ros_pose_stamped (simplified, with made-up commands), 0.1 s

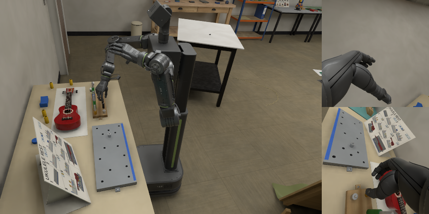R 424 52 979, 0 1 -100, 48 87 1, 33, tips 13 17 105, 19 62 105, 5 62 105, -9 34 55, -18 32 50. L 312 382 1432, 56 -64 -53, -66 4 -75, 81, tips 13 10 103, 18 -89 104, 3 -90 105, -11 -90 102, -24 -88 86. Base. Camera 307 1341 1844, -17 -79 -58, -99 14 9
right_pose: {position: {x: 0.4240, y: 0.0521, z: 0.9786}, orientation: {x: -0.250, y: -0.968, z: -0.003, w: 0.001}}
right_gripper: {position: 0.0326}
right_thumb: {thumb_x: 0.0131, thumb_y: 0.0167, thumb_z: 0.1047}
right_index: {index_x: 0.0194, index_y: 0.0618, index_z: 0.1050}
right_middle: {middle_x: 0.0049, middle_y: 0.0619, middle_z: 0.1050}
right_ring: {ring_x: -0.0085, ring_y: 0.0338, ring_z: 0.0551}
right_little: {little_x: -0.0181, little_y: 0.0325, little_z: 0.0501}
left_pose: {position: {x: 0.3116, y: 0.3824, z: 1.4320}, orientation: {x: -0.500, y: 0.718, z: -0.481, w: 0.055}}
left_gripper: {position: 0.0806}
left_thumb: {thumb_x: 0.0126, thumb_y: 0.0104, thumb_z: 0.1033}
left_index: {index_x: 0.0177, index_y: -0.0890, index_z: 0.1043}
left_middle: {middle_x: 0.0034, middle_y: -0.0895, middle_z: 0.1052}
left_ring: {ring_x: -0.0105, ring_y: -0.0901, ring_z: 0.1021}
left_little: {little_x: -0.0237, little_y: -0.0879, little_z: 0.0857}
base: {forward: 0.0000, left: 0.0000, turn_left: 0.000}

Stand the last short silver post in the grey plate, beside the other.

right_pose: {position: {x: 0.4263, y: 0.0349, z: 0.9270}, orientation: {x: -0.259, y: -0.966, z: 0.002, w: 0.000}}
right_thumb: {thumb_x: 0.0135, thumb_y: 0.0168, thumb_z: 0.1047}
right_middle: {middle_x: 0.0048, middle_y: 0.0619, middle_z: 0.1050}
right_ring: {ring_x: -0.0085, ring_y: 0.0339, ring_z: 0.0552}
right_little: {little_x: -0.0180, little_y: 0.0325, little_z: 0.0502}
left_pose: {position: {x: 0.3118, y: 0.3824, z: 1.4320}, orientation: {x: -0.500, y: 0.719, z: -0.480, w: 0.055}}
